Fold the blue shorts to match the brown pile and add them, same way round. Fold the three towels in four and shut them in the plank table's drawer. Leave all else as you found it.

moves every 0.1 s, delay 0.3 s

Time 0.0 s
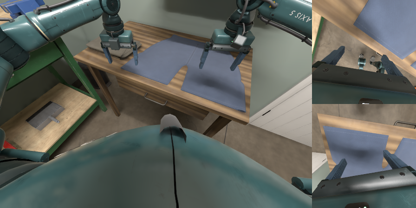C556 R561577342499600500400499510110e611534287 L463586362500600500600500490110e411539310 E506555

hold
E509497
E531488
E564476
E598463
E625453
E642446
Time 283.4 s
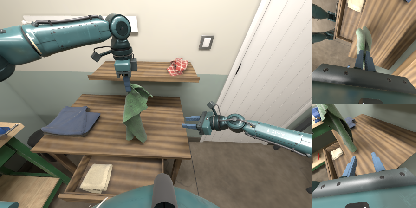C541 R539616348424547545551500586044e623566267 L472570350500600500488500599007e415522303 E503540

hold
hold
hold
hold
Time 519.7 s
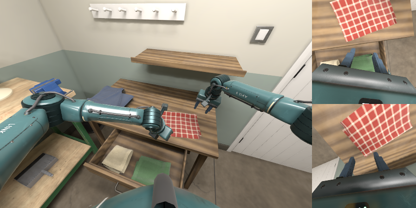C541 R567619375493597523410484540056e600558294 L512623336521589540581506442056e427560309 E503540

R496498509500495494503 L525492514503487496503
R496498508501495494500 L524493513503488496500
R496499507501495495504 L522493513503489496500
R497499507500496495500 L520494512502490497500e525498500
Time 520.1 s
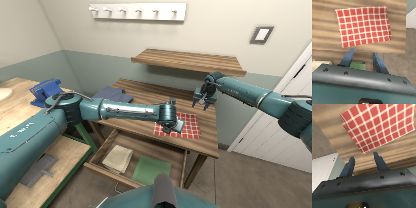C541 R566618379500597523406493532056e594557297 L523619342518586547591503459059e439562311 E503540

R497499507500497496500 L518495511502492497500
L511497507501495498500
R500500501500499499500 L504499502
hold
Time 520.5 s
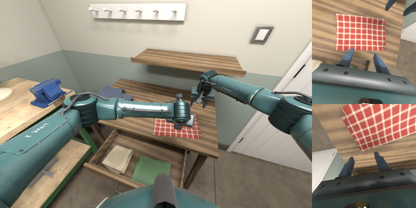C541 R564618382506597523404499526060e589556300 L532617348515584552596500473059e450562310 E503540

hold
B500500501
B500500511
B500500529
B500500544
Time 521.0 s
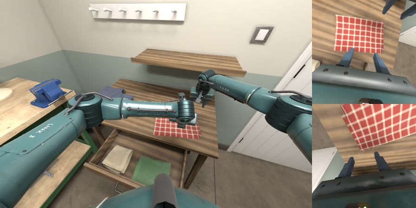C541 R564618382506597523403500525060e588556300 L533616348514584553597499475059e451562310 E503540

B500500548
B500500539
R501500500 B500500521
hold
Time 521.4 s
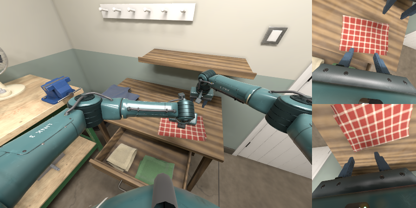C541 R564618382506597523403500525060e587556302 L533617348514584553597499475059e450562309 E503540

hold
hold
hold
hold
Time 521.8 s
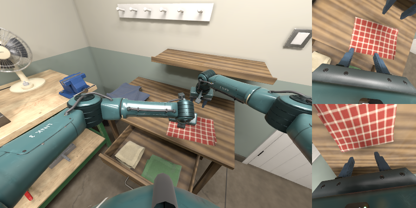C541 R564618382506597523403500526060e588556300 L533617348515584553597499474059e451562310 E503540

R500501500 L500501500
R500506500e500506500 L500506500e500506500
R500515500e500515500 L500515500e500515500
R500523500e500522500 L500522500e500522500
R500527500e499525500 L500527500e500525499
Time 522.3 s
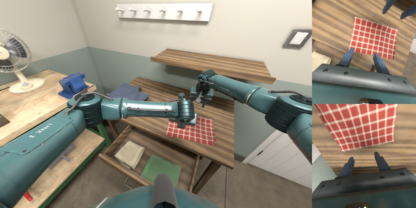C541 R564618382506597524403500526060e588557300 L533617348514584553597499474059e451563310 E503540

R500525500e499522500 L500525500e500523499
R500521500e499520500 L500521500e500520500
R500518500e500519500 L500518500e500519500
R500518500e500519500 L500518500e500519500
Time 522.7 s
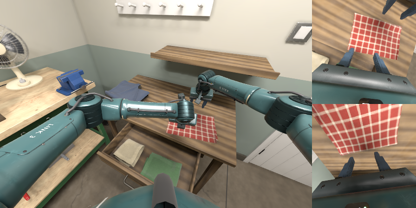C541 R564620382506597523403500525060e588558300 L533618348514584553597499474059e451564310 E503540

R500518500e500518500 L500519500e500519500
R500517500e500517500 L500517500e500517501
R500513500e502516500 L500512500e500515501
L500505500
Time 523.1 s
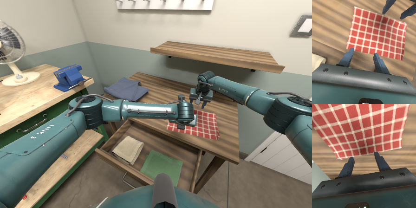C541 R564620382506597523403500525060e588558300 L533618348514584553597499474059e451564310 E503540

hold
hold
hold
hold
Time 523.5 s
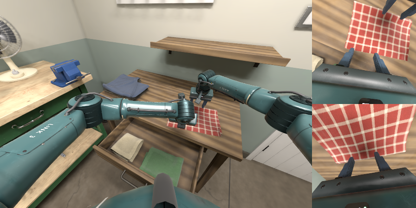C541 R564618382506597524403500526060e588556300 L533616348514584553597499474059e451562310 E503540

R500501500 L500502500
R500506500e500507500 L500507500e500507500
R500515500e500515500 L500514500e500515500
R500520500e500520500 L500520500e500520500
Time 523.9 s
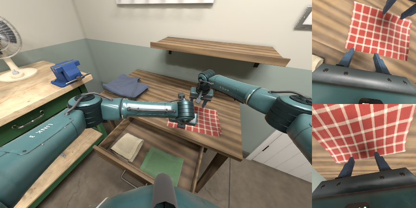C541 R564618382506597523403500526060e588556300 L533617348514584553597499474059e451562310 E503540

R500518500e500518500 L500518500e500518500
R500512500e500512500 L500512500e500512500
Re500504501
hold
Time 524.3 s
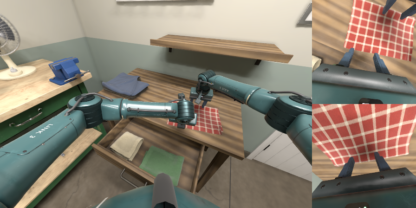C541 R564619382506597523403500526060e588557300 L533617348514584553597499474059e451563310 E503540

hold
R500500500
hold
R500501502 L504501501
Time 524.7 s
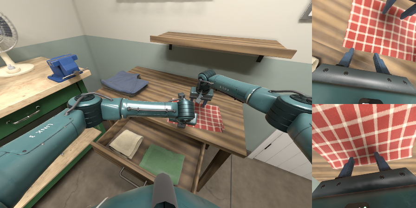C541 R564618382506597523403500526060e588556300 L533616348514584553597499474059e451562310 E503540

R499501505 L514502504501500500500
R499501509500500500496 L523502507502501499497
R499502511 L527503509503501499500
R498502511501501500497 L527503510504500499496
R498503510 L526504509504500499500
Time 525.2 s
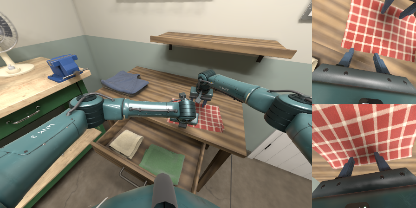C541 R564618383506597523403500526059e586556301 L537617349515583553597500474059e456563310 E503540

R499503509 L522504508504501499500e523499494
R499504507 L516504507
R499504505 L512504506502500500497
R499505503 L509506504501500500500
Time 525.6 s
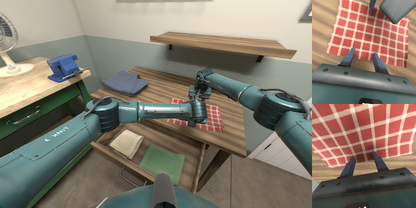C541 R564619388506597524404500526053e579556303 L548618353516580557596500474054e467564307 E503540

R499505503501500500497 L507505503
R500505502 L504505503
R500505501 L503505501
R500505501 L502504501
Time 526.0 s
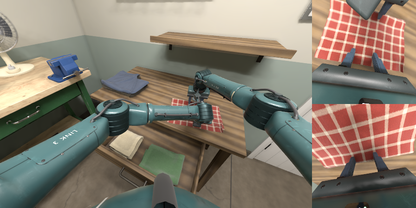C541 R563621390506597525404500526050e575558304 L553621356516579559596500473051e472564305 E503540

R499504501 L501503501
hold
hold
hold
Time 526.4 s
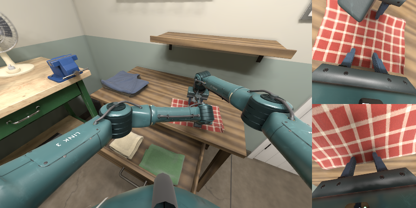C541 R563623391506597525404500526050e573558304 L554622356516579559596500473051e474565304 E503540

R500501499 L500501500
R500502499 L500502500
R501503499 L500503501
R501504500 L500503501
R500504499 L500504501
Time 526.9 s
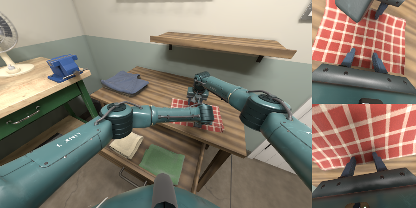C541 R563624390506597525404500526050e574559304 L554623356516579559596500473051e474566304 E503540

R500505499 L500504501
L501504501
R500505499 L501504501
L500505501
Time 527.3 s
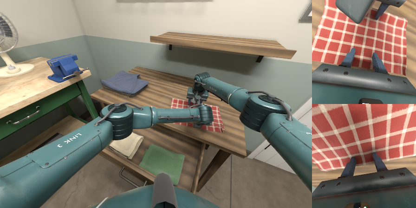C541 R563624391506597525404499526050e574559304 L554624357516579559596500473051e474566303 E503540

L500506500
hold
L500505500
R500506499499500500490 L500505500499500500490
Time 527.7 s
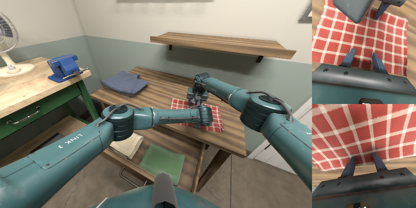C541 R563624391506596526404499526050e574559304 L554625357516579560596500473051e475567303 E503540

R500506499499500500490 L500505500499500500490
R500505499499500500490
R500505500499500499503 L500505500499500500503
R500505500499500499497 L500505500499500500497
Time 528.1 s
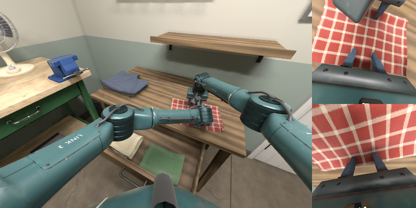C541 R563624391506596526404499527041e574559304 L554625357516578560596501473041e475567303 E503540

hold
hold
hold
R501505499500500500494 L499505501499500500492
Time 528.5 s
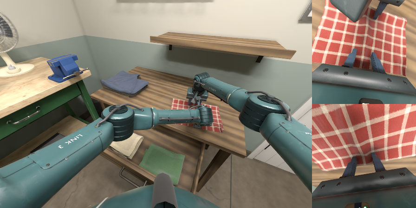C541 R563624391507597525404500526037e573559305 L554625357517578560596500473039e475567303 E503540

hold
hold
hold
R502506500499500500494 L500505500499500500496
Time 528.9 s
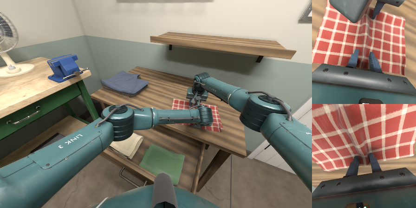C541 R563624391506596526404499526031e574559304 L554625357517578560596500473031e475567303 E503540

hold
hold
R501505499
R501505499499500499495 L500506500499500500492
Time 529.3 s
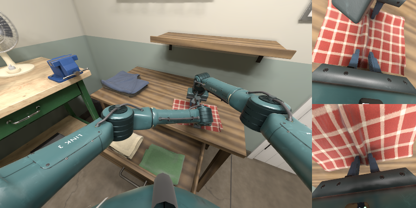C541 R563624391506597525404499526025e574559304 L554625357517578560596500473027e475567303 E503540

hold
R500506500 L499505500
hold
R500505500500500500494 L500505500498500500496
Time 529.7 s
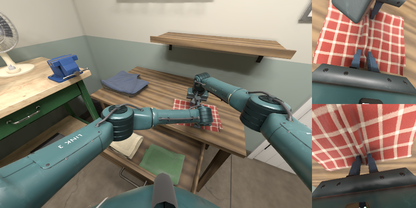C541 R563624391507597525404500526021e574559305 L554625357517578560596500473020e475567303 E503540

hold
hold
hold
R501506500499500500494 L500505499499500500493
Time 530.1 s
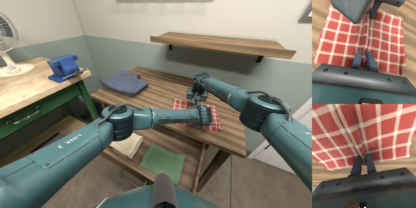C541 R563624391507596525404500526015e574559304 L554625358517578560596500473016e475567304 E503540

hold
R502505499
R500501501500500500500 L500501501500500500500
hold
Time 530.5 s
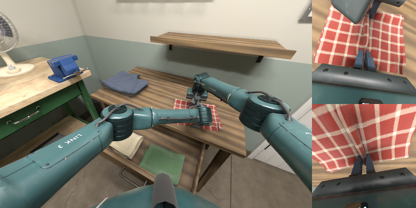C541 R563624391507597525404500526011e573559305 L554625358517578560596500473009e475567304 E503540

R500502501500500500494 L500501501500500500503
R501502500500500500494 L500501500
R501501500500500500505
hold
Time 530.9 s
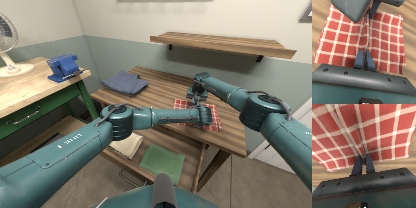C541 R562624391506597525404500526008e573559304 L554624357517578560596500473008e474567303 E503540

R500502500500500500493
R500502500500500500493 L500502500
R500503500500500500493 L500503500
R500504500500500500495
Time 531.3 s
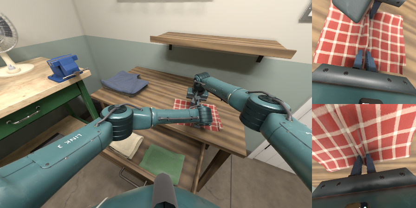C541 R563624391506597525404499526014e573559304 L554624357517578560596500473011e474567303 E503540

R500504499499500500495 L500504501
hold
hold
R500504500500500500500
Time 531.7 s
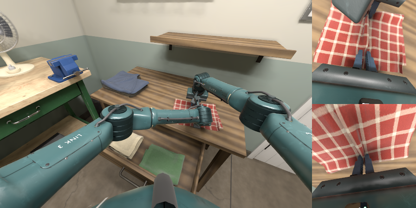C541 R563624391506597525404499526008e573559304 L554625358517578560596500473011e474567303 E503540

R500505500 L500504500499500500494
L500504500499500500494
L500504500499500500494
R500504500
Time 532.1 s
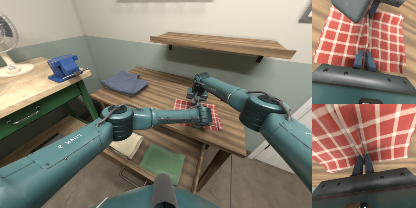C541 R563624391506596526404499526008e573559304 L554625358517578560596500473011e474567304 E503540

hold
hold
hold
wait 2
L499504501
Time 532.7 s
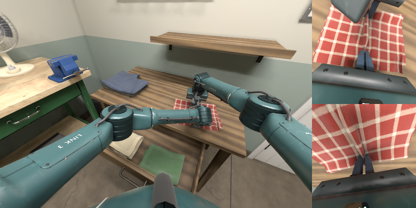C541 R563624391506596525404499526008e573559304 L554625358518578560596500472002e474567304 E503540

R500505500
hold
hold
R500504500
hold
hold
hold
hold
R500505500
hold
hold
R500504500
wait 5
R500505500
hold
hold
R500504500
hold
hold
hold
hold
R500505500
hold
hold
R500504500
hold
hold
hold
hold
R500505500
hold
hold
R500504500
hold
hold
hold
R500505500
hold
hold
R500504500
hold
hold
L499504501499500501507
hold
L500503501
hold
hold
hold
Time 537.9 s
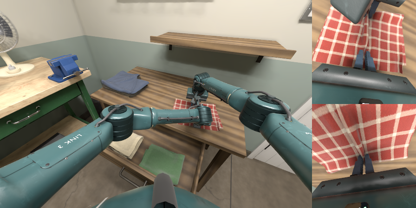C541 R563624391506597525404499526008e573559304 L554625358517578560596500472008e475567303 E503540

hold
hold
L499502501
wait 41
L500502501500500500506
hold
hold
L500503500
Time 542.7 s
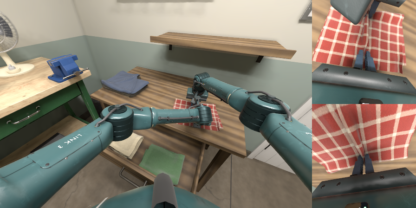C541 R563624391506597525404499526008e573559304 L554625358517578560596500472009e474567303 E503540

L500504500500499500508
L500503500
L499503501
hold
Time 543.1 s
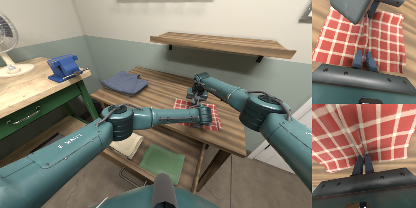C541 R563624391506597525404499526008e573559304 L554625358517578560596500472019e475567303 E503540

L499502501499500500507
hold
L499503501
hold
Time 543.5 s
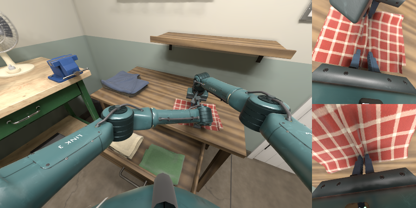C541 R563624391506597525404499526008e573559304 L554625358517578560596500473029e475567303 E503540

L499502501500500501507
hold
hold
hold
L499503501499500500507
